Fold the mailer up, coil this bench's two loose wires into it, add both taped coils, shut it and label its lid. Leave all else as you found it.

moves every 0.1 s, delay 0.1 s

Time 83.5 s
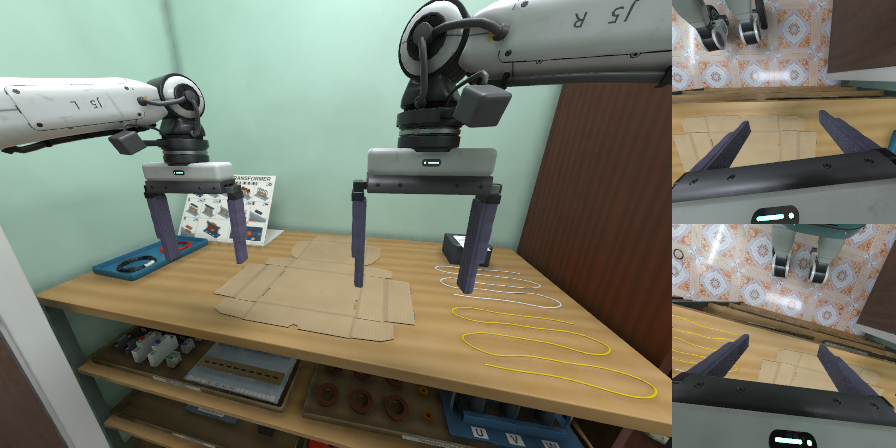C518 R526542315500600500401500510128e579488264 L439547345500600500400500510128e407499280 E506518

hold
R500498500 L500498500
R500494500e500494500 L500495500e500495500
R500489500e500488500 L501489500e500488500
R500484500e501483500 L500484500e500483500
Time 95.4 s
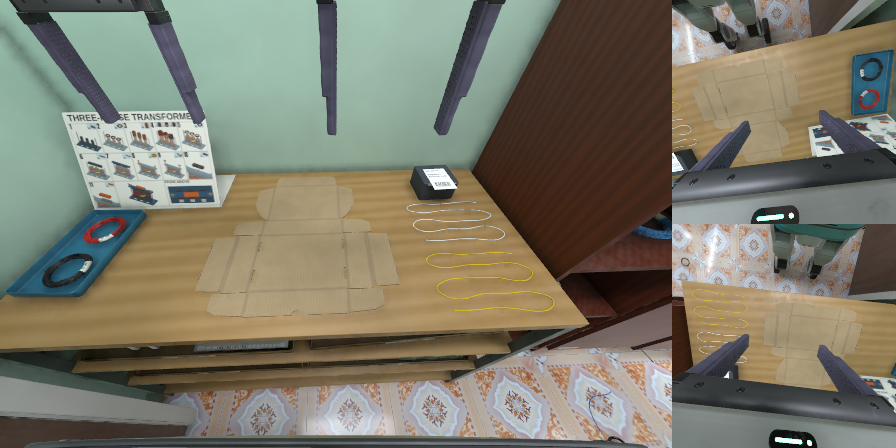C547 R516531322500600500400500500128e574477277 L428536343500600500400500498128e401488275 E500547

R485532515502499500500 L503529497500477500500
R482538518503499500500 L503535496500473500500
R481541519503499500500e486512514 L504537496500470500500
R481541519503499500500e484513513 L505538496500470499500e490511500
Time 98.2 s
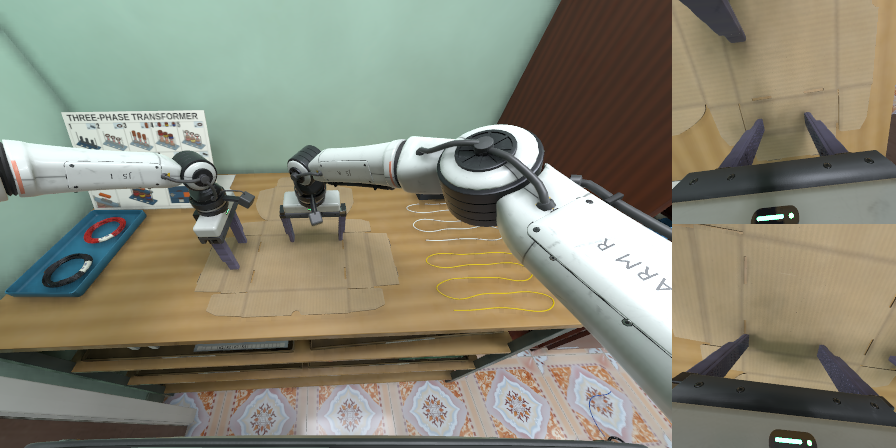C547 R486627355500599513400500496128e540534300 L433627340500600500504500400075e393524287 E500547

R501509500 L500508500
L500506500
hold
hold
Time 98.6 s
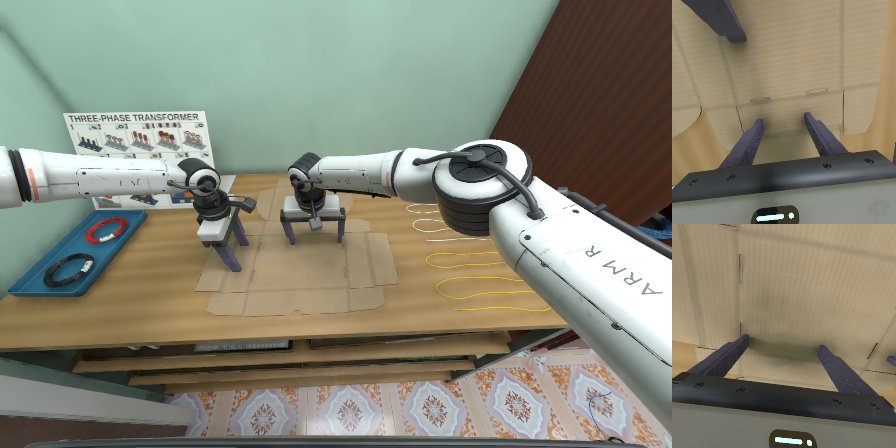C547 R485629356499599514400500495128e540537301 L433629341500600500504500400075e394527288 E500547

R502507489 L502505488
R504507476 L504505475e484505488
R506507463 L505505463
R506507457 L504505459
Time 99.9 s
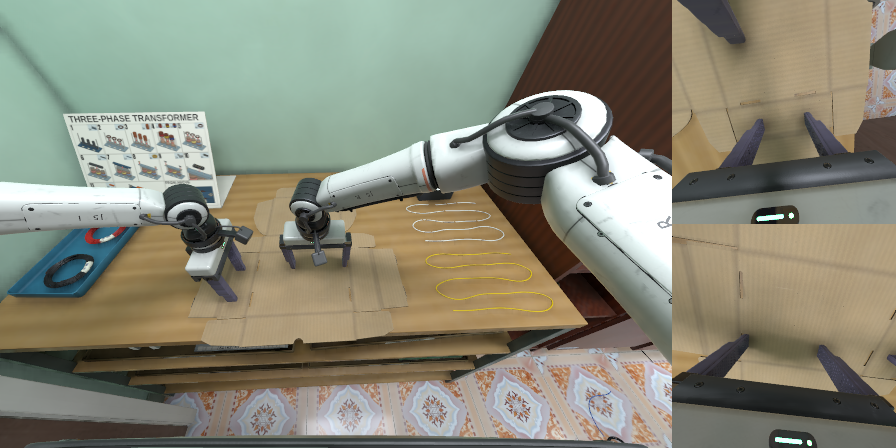C547 R488629335499599515400500496128e550526302 L436630321500600500504500400074e384528279 E500547

R500514497 L502482491
L509481481
L516489466
L520495457e495494494
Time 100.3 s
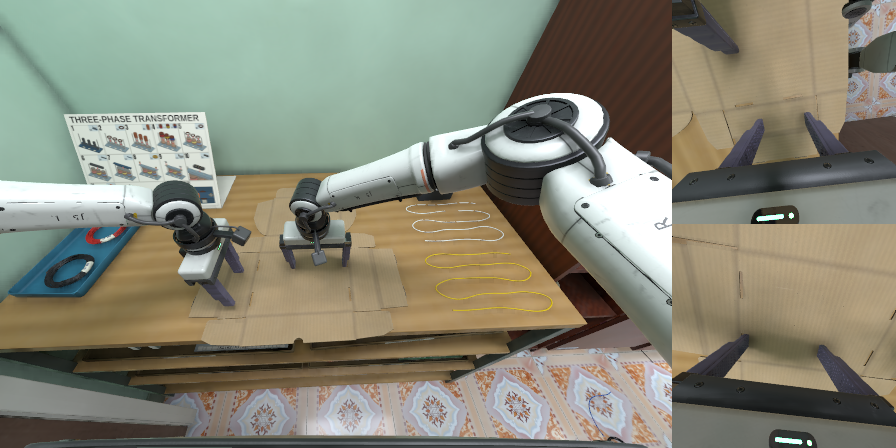C547 R488629336499599515400500496128e550527303 L440623311500600501504501400075e381526276 E500547

L521496454499499499500e500495498
L524498455e504496504
L526500458498499500500e510500512
L531502461497500500500e519503521
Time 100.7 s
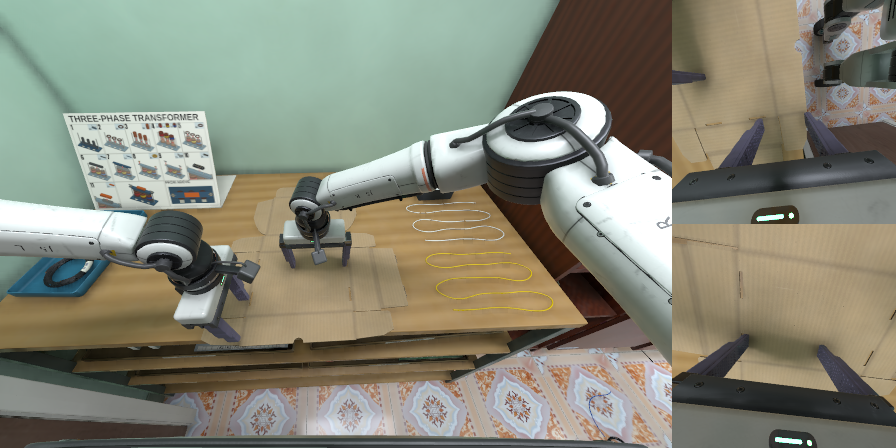C547 R488629336499599515400500496128e550527303 L450622292500600500505500400075e383524278 E500547

L535504464497500500500e530504529
L539506466496500499500
L539507468496500499500
L535509472497500499500
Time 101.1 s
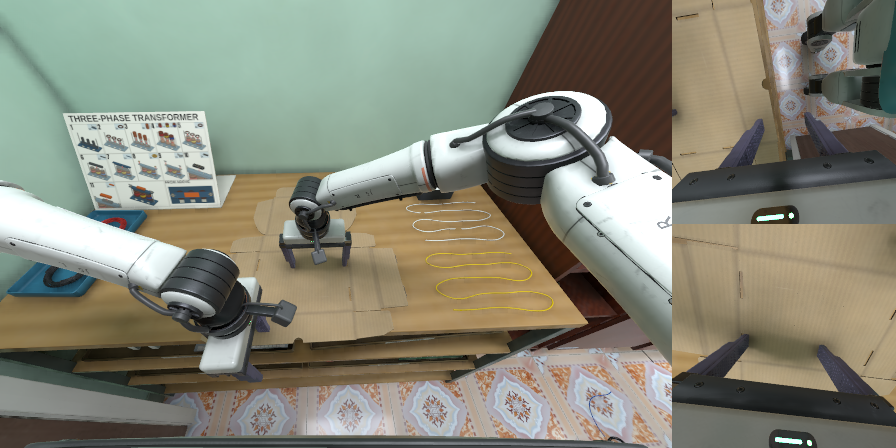C547 R488629336499599514400500496128e550526303 L465623278500600496505496400075e394526288 E500547

L528513479498500499500
L515519492
Re498506500 L504524503502500500500e511514505
L499518511506500500500
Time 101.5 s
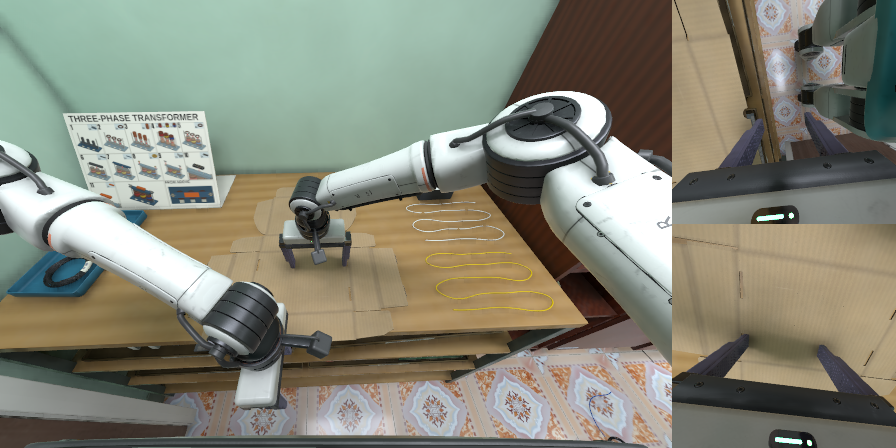C547 R488629336499599514400500496128e550526303 L474631271500600496505496400075e409534297 E500547

L499506514509500500500
L499493512510500500500
L499485511511500500500
L499479516511500500500
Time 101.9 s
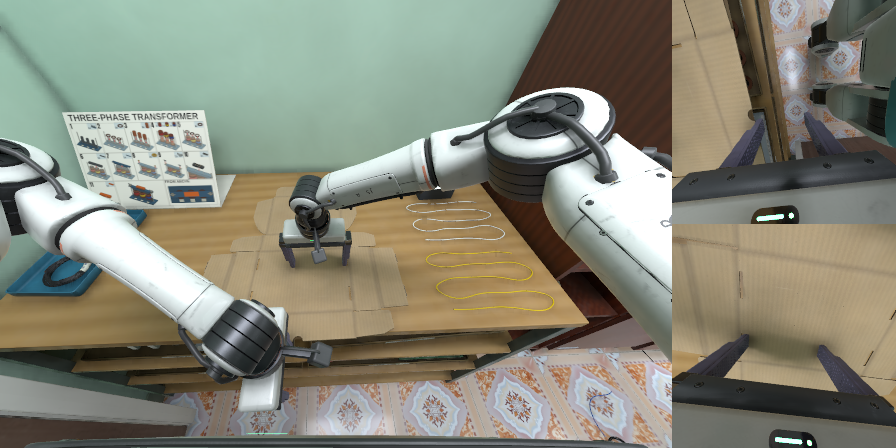C547 R488628336499599515400500496128e550526303 L474630274500600508505508400074e411534298 E500547

L499476520510500500500
L499475527508500500500
L499479533505500500500
L499487537e489482493
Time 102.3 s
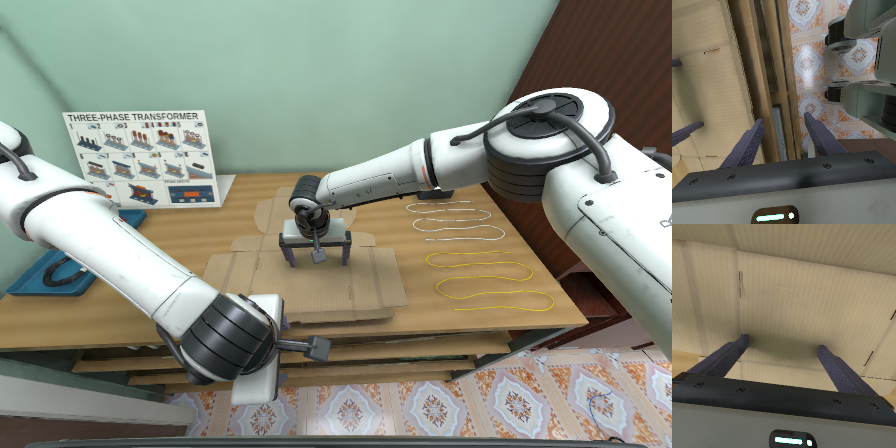C547 R488628336499599515400500496128e550526303 L474621282499598519505519402074e411528298 E500547

L499497539500500500500
L498508537497500500500
L498516532495500500500
L498519522492500499500
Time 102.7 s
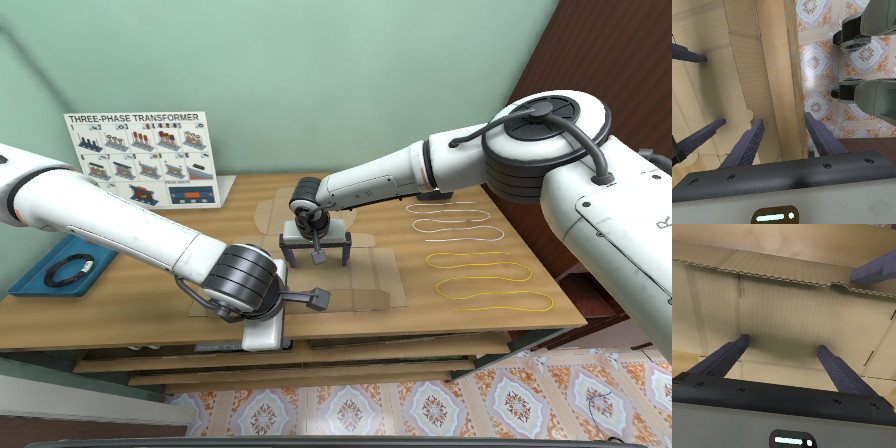C547 R488629336499599515400500496128e550526303 L473621296499599517505517402075e406524295 E500547

L499519514491500499500
L499516509493500499500
hold
hold
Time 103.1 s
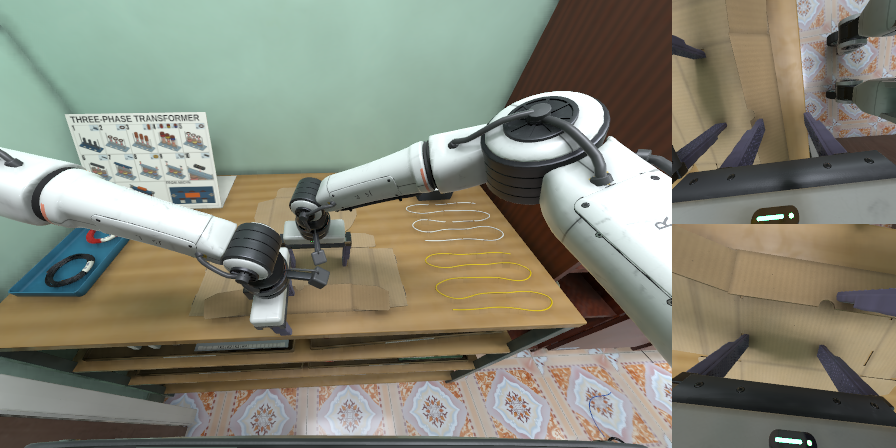C547 R488629336499599515400500496128e550527303 L473625301500600510505510401073e405527296 E500547

hold
hold
hold
hold
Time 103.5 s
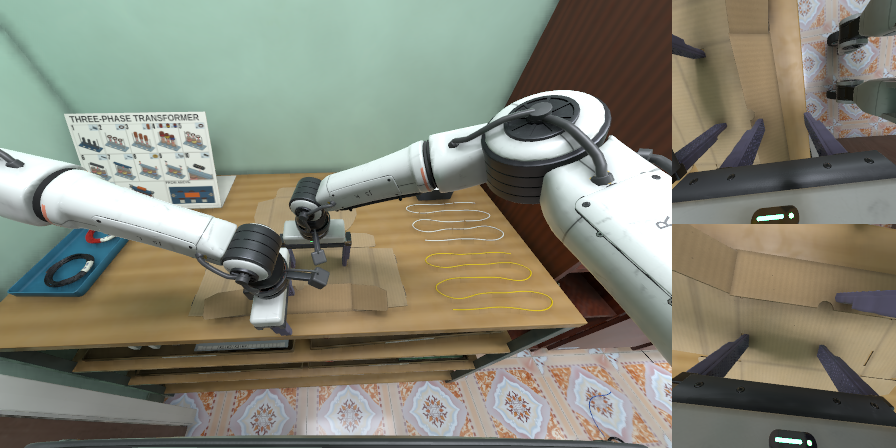C547 R488629336499599515400500496128e550526303 L473625301500599510505510401073e405527295 E500547

hold
hold
hold
hold
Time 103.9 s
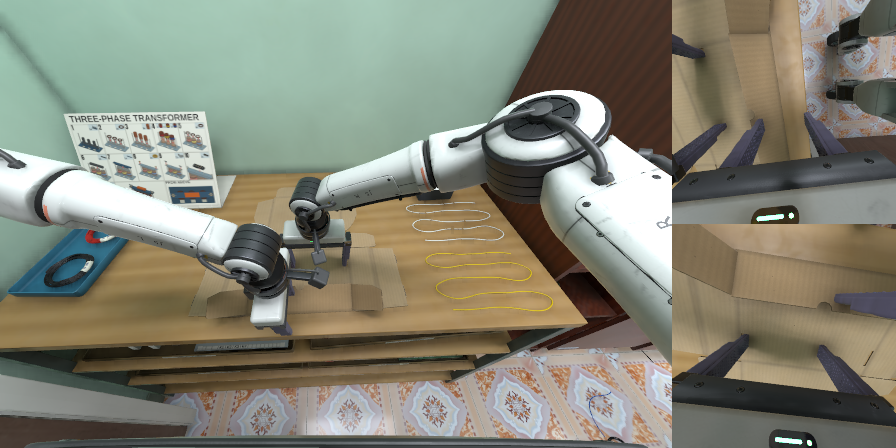C547 R488629336499599515400500496128e550526303 L473625301500600510505510401074e405527295 E500547

hold
hold
hold
hold
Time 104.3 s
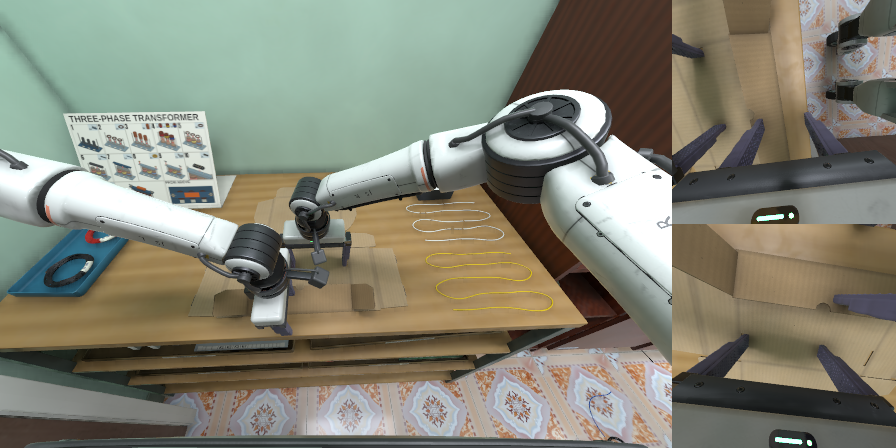C547 R488629336499599515400500496128e550526303 L473626301500600509505509401074e405527295 E500547

hold
hold
L500505501498500500500
hold
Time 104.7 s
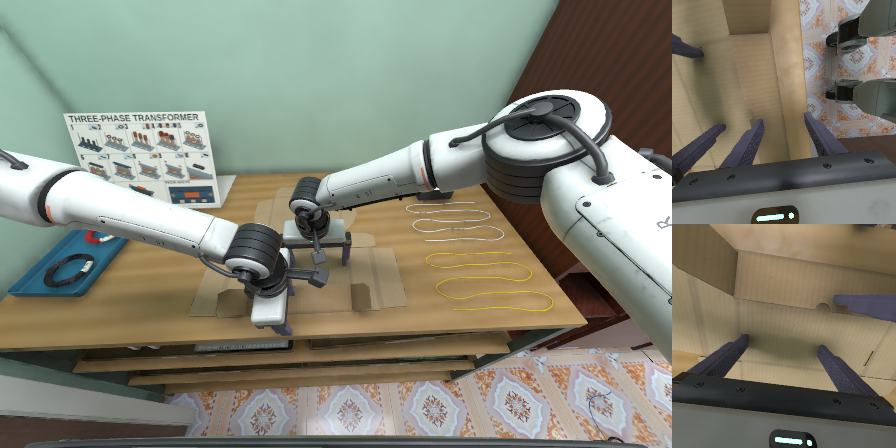C547 R488629336499599515400500496128e550526303 L473626301500600509505509401075e405527295 E500547

L499499498500500500500
L499489491504500500500
L499484483505501500500
R501514497 L500484475503501500500e504487500
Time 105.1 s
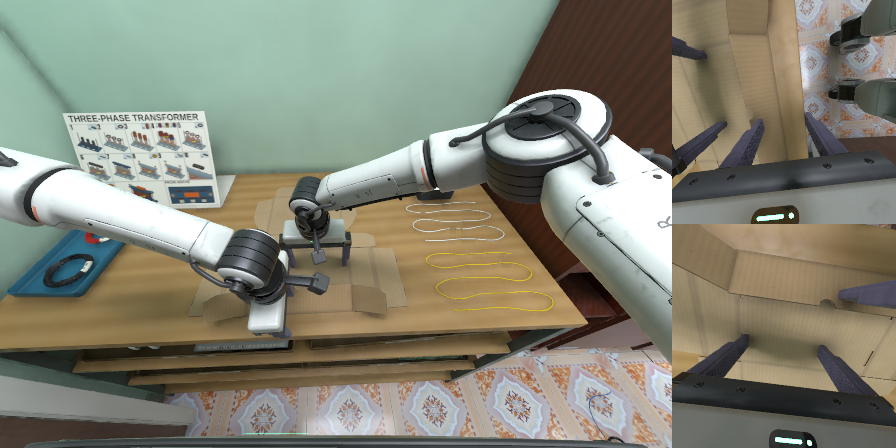C547 R488629336499599515400500496128e550526303 L473623298499599514505514401075e405526295 E500547

L500489471498500500500e503492500
L500495472493500500500e500496500
L492499481491502500500e488501494
L480501496493505500500e475499486
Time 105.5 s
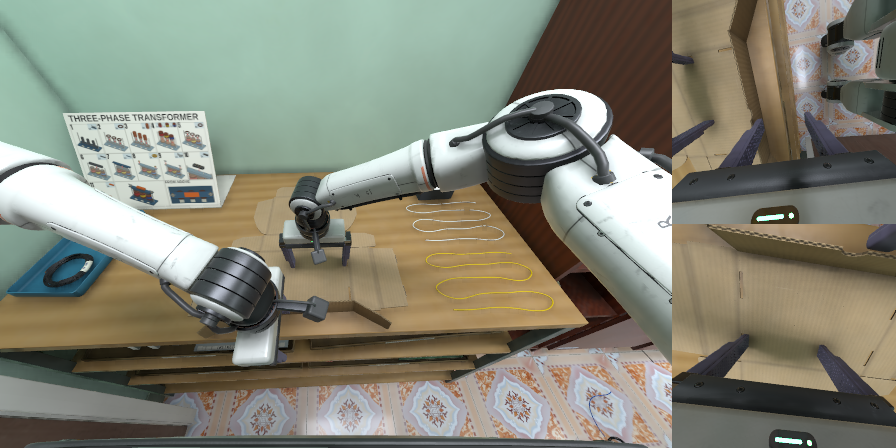C547 R488629336499599514400500496128e550526303 L473618286499599510504510401075e406523295 E500547

L467504506494509500500
L457504511494512500500
L453506506494514498500
L455509495496515496500
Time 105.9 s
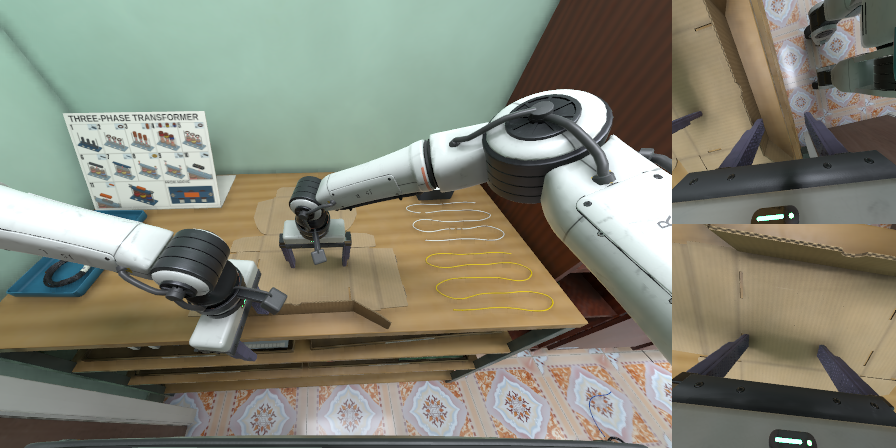C547 R488629336499599515400500496128e550526303 L458619288501600501490501401075e391522285 E500547

L458512484497515495500e455521444
L461513477497515495500e459528437
L462511485500517496500e468523437
L463507503504520497500e479514447
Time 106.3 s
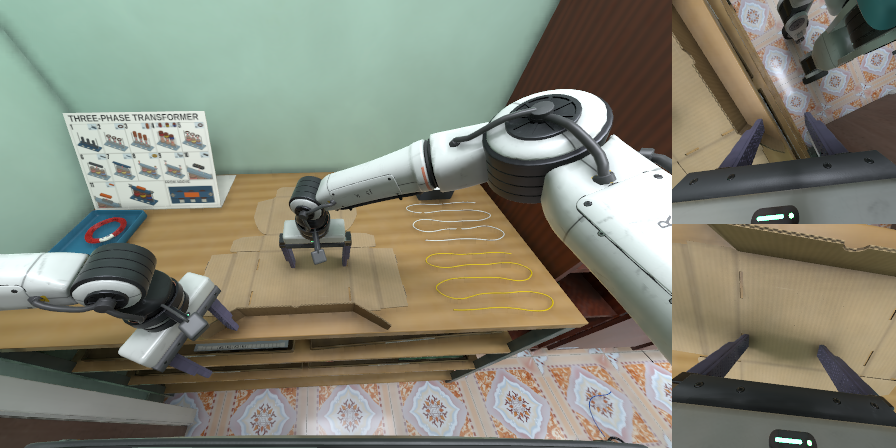C547 R488629336499599514400500496128e550526303 L440624280509600496468499405075e370530260 E500547

L469503523508523499500
L477500538512525501500
L489498545512528503500
L501496545510530503500
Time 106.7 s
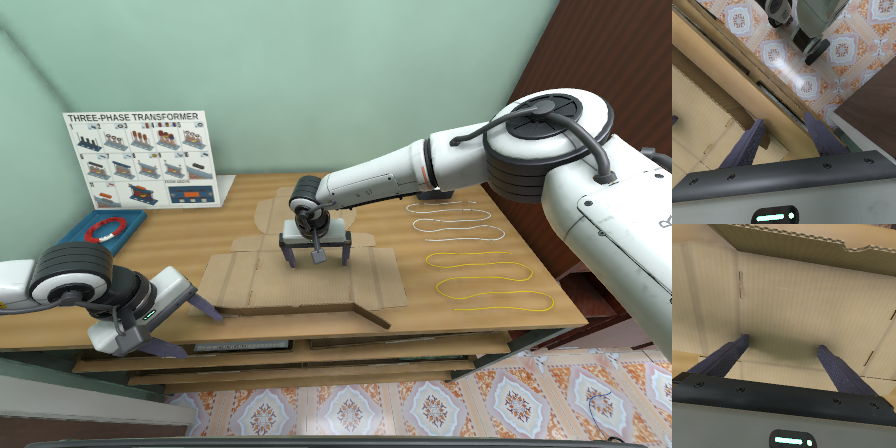C547 R488629336499599515400500496128e550526303 L428624291511599506437511423075e364534243 E500547

L512496542507531503500
L518497535505532504500
L524498528504532504500
L529499520504532503500
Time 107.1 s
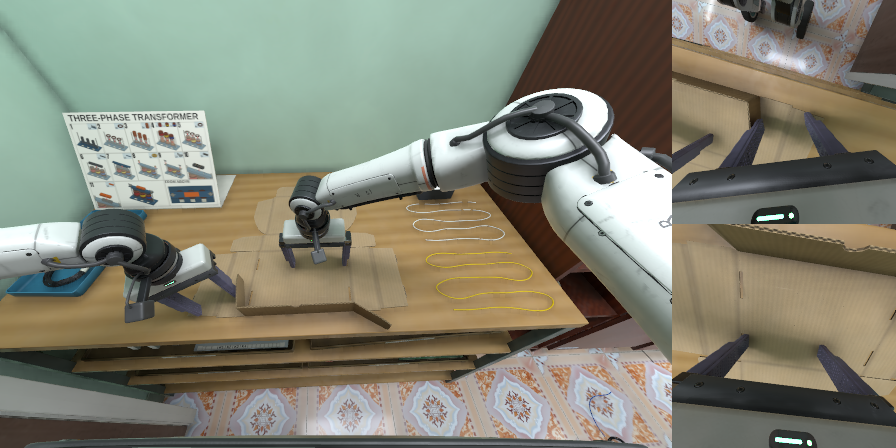C547 R488629336499599515400500496128e550526303 L434623307509599510408513462075e369532257 E500547

L530500509503526502500e517493529
L529502496502516502500e516496524
L524503488501507501500e510501515
L518504484e505503508
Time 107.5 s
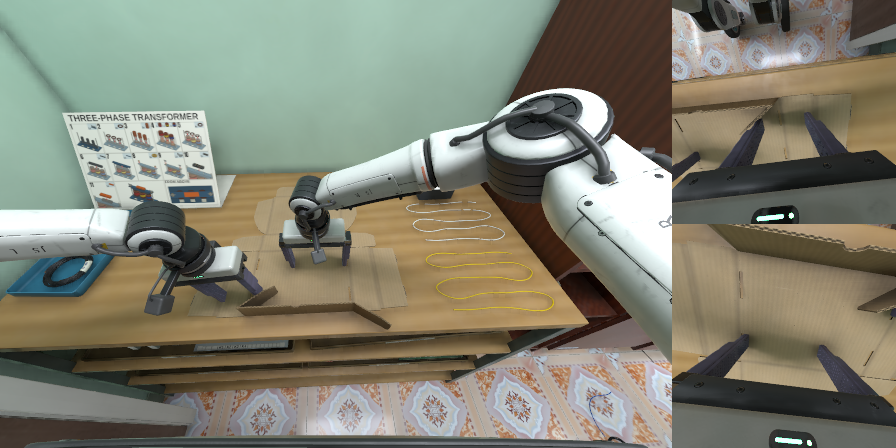C547 R488628336499599515400500496128e550526303 L447623308509599511401510495075e377530271 E500547

L511504488e502502504
L505503494e500502501
hold
hold
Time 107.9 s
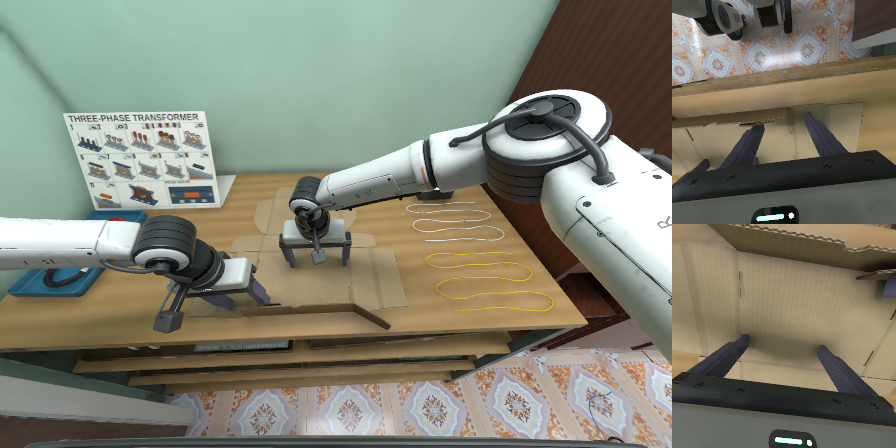C547 R488629336499599514400500496128e550526303 L450624305509599512401510495075e378531272 E500547

hold
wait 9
L492500509
L483498518
L473497520
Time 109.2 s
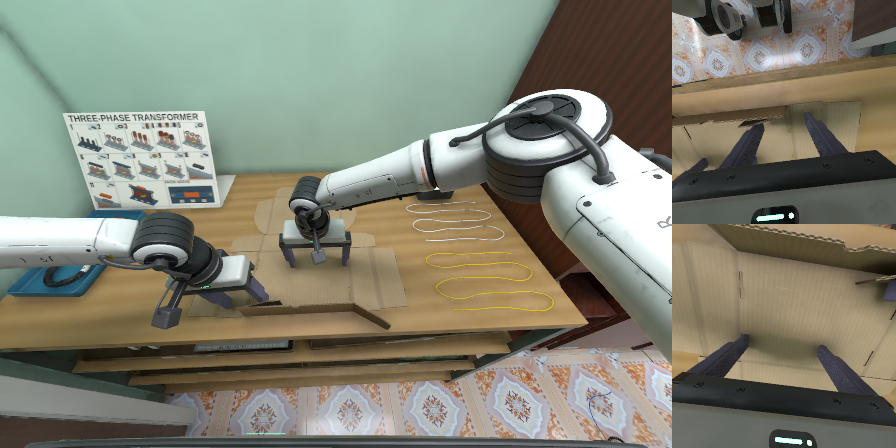C547 R488629336499599515400500496128e550526303 L448623307509599511401510495075e377531272 E500547

L467498515
L467500507
L470501504
L474502511499500502500e496496492
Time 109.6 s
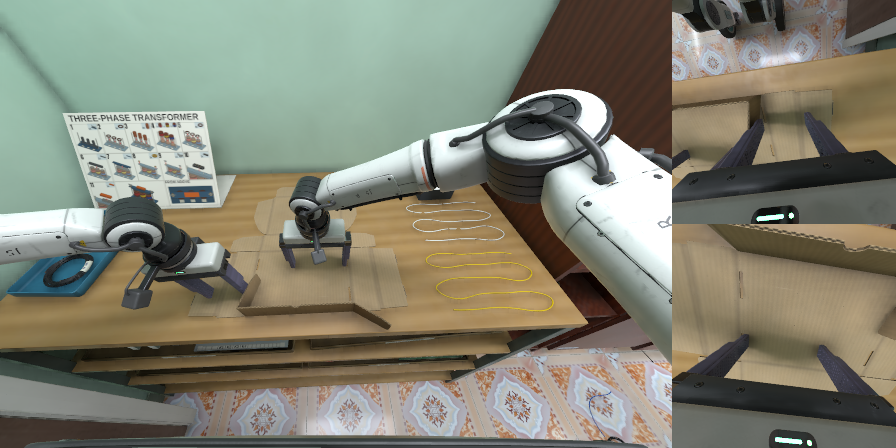C547 R488629336499599515400500496128e550526303 L435622311510599511401511495075e372531263 E500547

L476502523498500503500
L476501535497500504500
L475502541496500505500
L476502544496500505500
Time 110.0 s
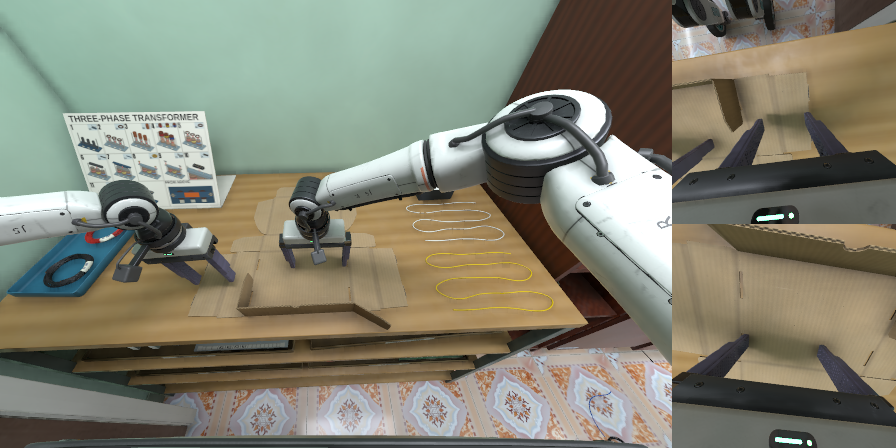C547 R488629336499599515400500496128e550526303 L424623322506600508400506495075e372530264 E500547

L475502545496500505500
L475502545497500505500
L476503543497500505500
L481507535498500505500
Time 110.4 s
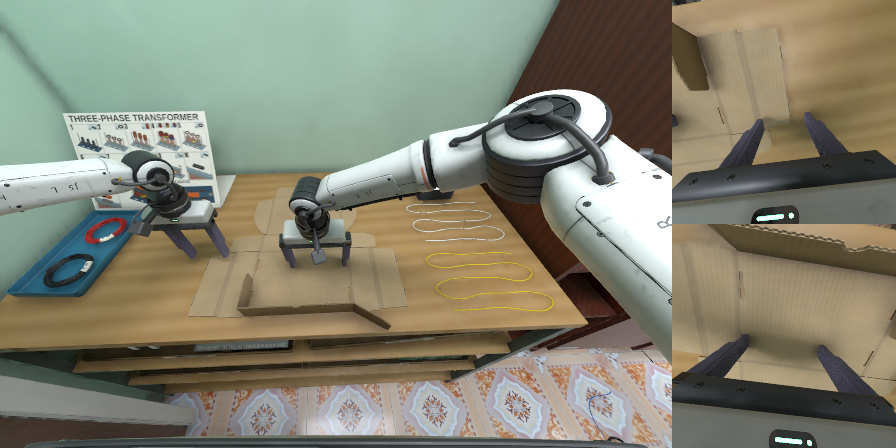C547 R488629336499599515400500496128e550526303 L414623341499600501400499495075e381530276 E500547

L488512525
L495515514500500502500
L500515505
L504510502
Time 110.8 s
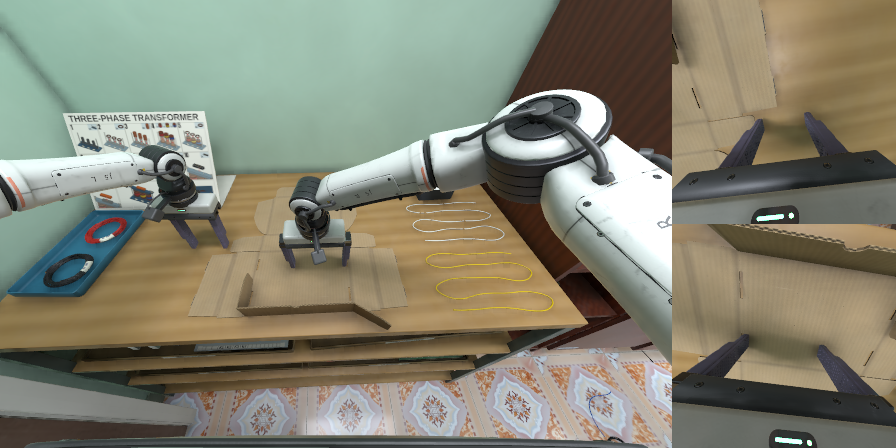C547 R488629336499599514400500496128e550526303 L410628350495600499400495496075e389534285 E500547

L505504502
L507501502
L507501501e503496503
L507501501
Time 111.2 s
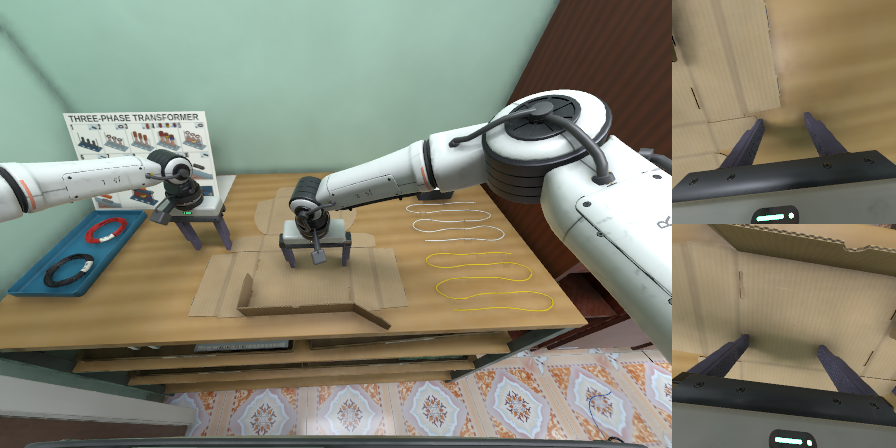C547 R488629336499599515400500496128e550526303 L411629350494600500400494495074e390535285 E500547

hold
hold
L506495502500500497500
L507488502500500495500
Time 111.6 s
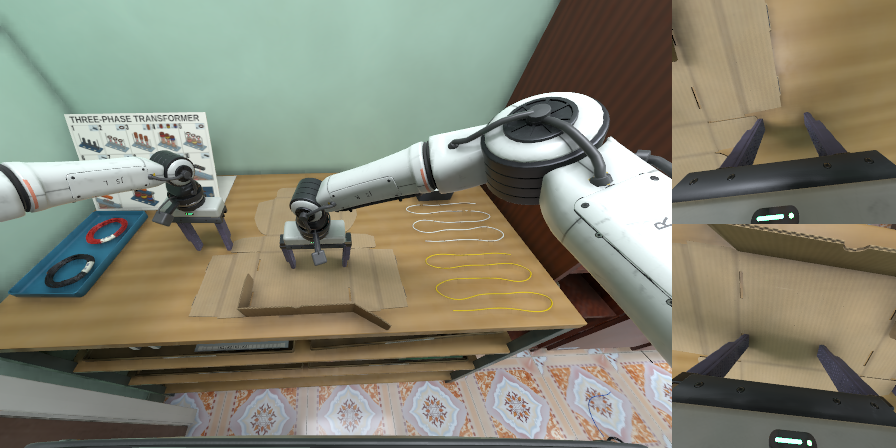C547 R489630336499599514400500496128e550527303 L412630350493600500400493495073e390534286 E500547

L510484502500501493500
L512484502500501492500
L515485502500500491500
L520486502500500490500
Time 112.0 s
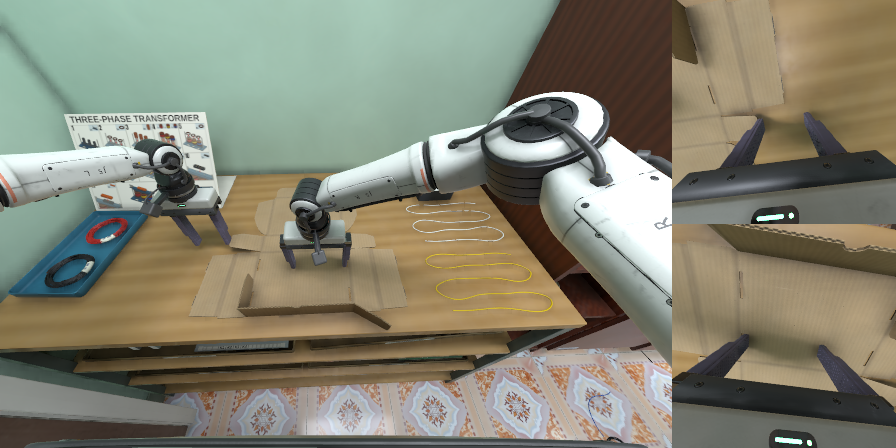C547 R489630336499599515400500496128e550527303 L413623350501600500400501495073e388532284 E500547

L527488502501500490500
L534492503500500492500
L543498503
L549505503499501499500
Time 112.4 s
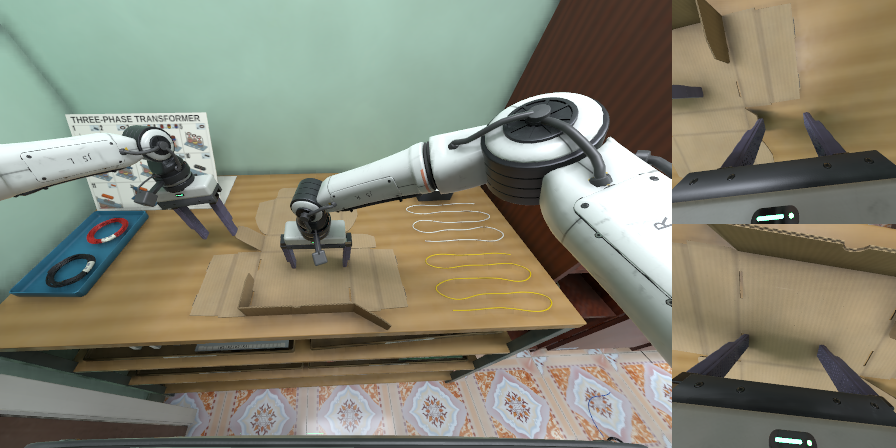C547 R489630336499599515400500497128e550527303 L423615351513599501401513495074e387531283 E500547

L544507504500500503500
L539509503500500504500e525498519
L532517503500500505500e526500518
L525522503499500506500
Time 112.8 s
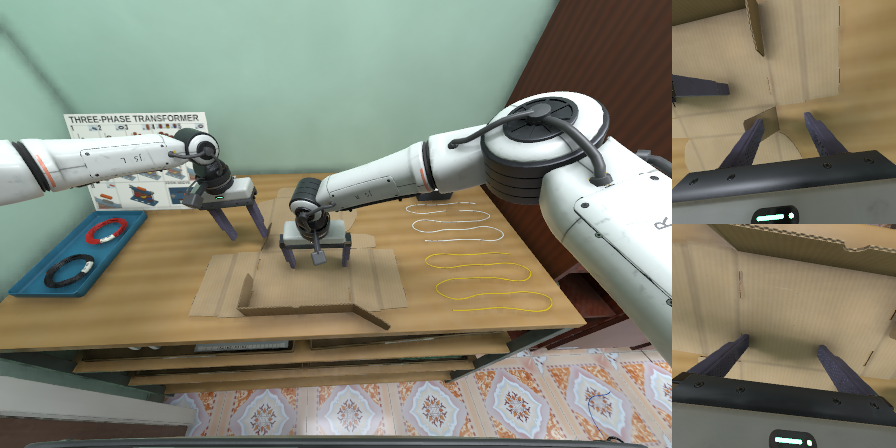C547 R488629336499599515400500496128e550526303 L442619351509600501400509496075e395531290 E500547

L516523502499500506500
L510520501500500505500
L504512501500500503500
hold
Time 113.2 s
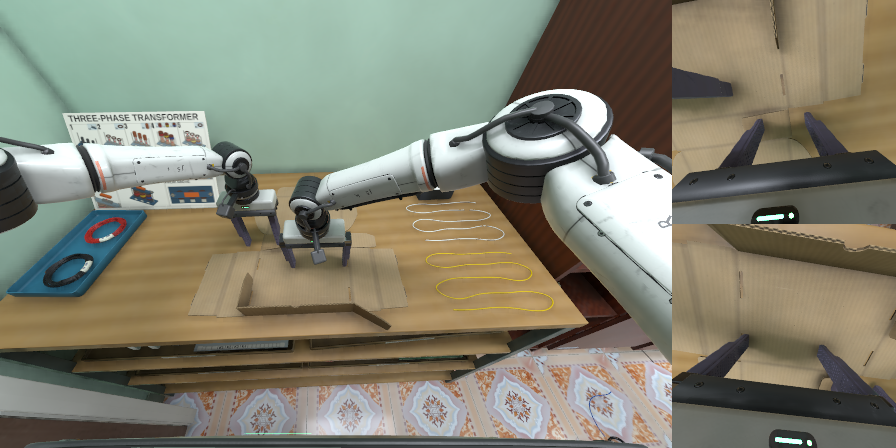C547 R488629336499599514400500496128e550526303 L448627351500600500400500495075e405533295 E500547

hold
L500502501
hold
hold
hold
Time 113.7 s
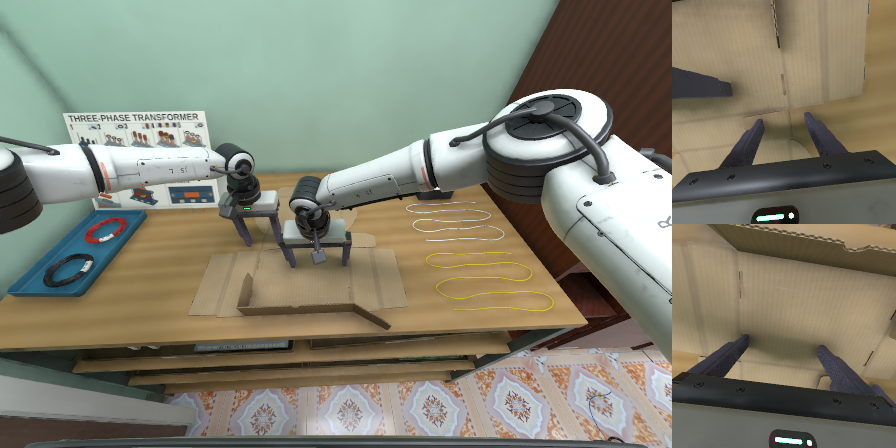C547 R488629336499599514400500496128e550526303 L448627352500600500400500495075e406533296 E500547

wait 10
L499503502
hold
hold
R500514497499499500460 L490493502500500500534
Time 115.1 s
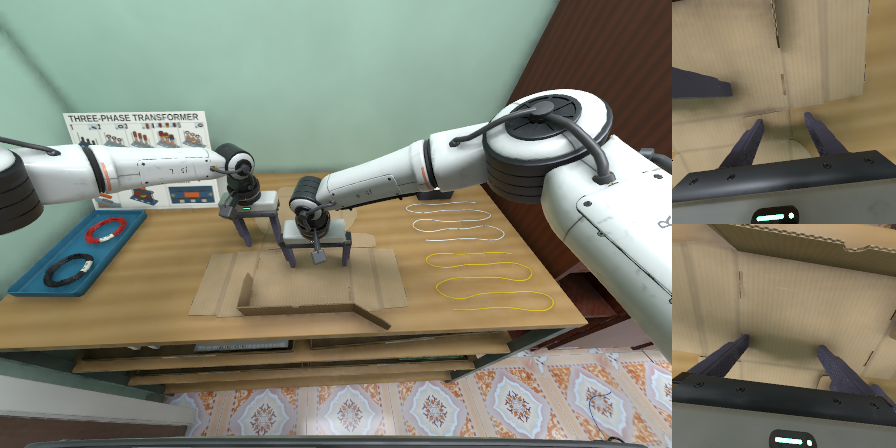C547 R488629336499599514400500496128e550526303 L448627352500600500400500496075e406533296 E500547

R500512498499499500460 L481484502
R500502501499499500460 L474477501
R503491503 L469476500
R515480502498499500500 L465481499
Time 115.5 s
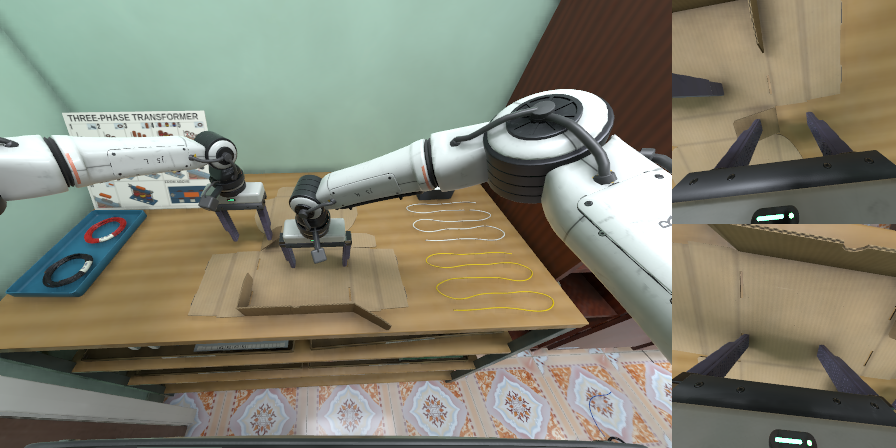C547 R489628335499599513400500496116e550526302 L440619351500600500400500496093e401530292 E500547

R528474498496500500471 L464489496
R538476493494500500500 L473500486
R543480490493500500500 L483508475
R543482486493500499500 L495513465e479497481
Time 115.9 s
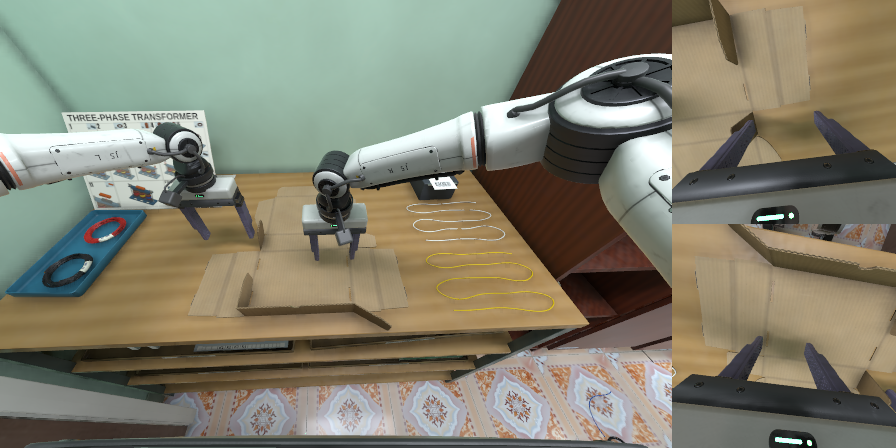C547 R502618334499600507400500495076e562520302 L427616347500600500400500496109e391528286 E500547

R539484482494500499500 L505515461
R529487472 L520514472502500500500
R520491462498500499500e524482489 L533511487504500500500
R514493455e518482489 L543508499505500501500
